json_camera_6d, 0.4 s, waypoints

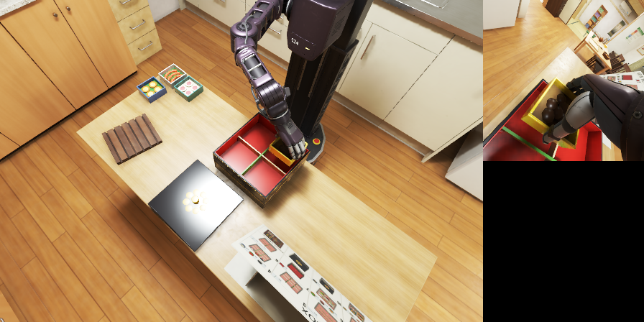R 157 -54 840, -2 44 90, 75 60 -28, 81, tips 13 -11 103, 18 90 103, 4 89 105, -10 89 102, -23 83 88. Base. Camera 879, 2 -46 -89
{"arm": {"position": [0.157, -0.054, 0.840], "rotation": [0.666, -0.664, 0.341, 0.746, 0.603, -0.283], "gripper": 0.081, "thumb": [0.013, -0.011, 0.103], "index": [0.018, 0.090, 0.103], "middle": [0.004, 0.089, 0.105], "ring": [-0.010, 0.089, 0.102], "little": [-0.023, 0.083, 0.088]}, "base": [0.000, 0.000, 0.000]}

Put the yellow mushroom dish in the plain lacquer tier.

{"arm": {"position": [0.156, -0.053, 0.844], "rotation": [0.666, -0.662, 0.344, 0.746, 0.603, -0.283], "gripper": 0.073, "thumb": [0.010, 0.008, 0.106], "index": [0.018, 0.080, 0.106], "middle": [0.004, 0.081, 0.106], "ring": [-0.010, 0.082, 0.104], "little": [-0.024, 0.084, 0.088]}, "base": [0.000, 0.000, 0.000]}
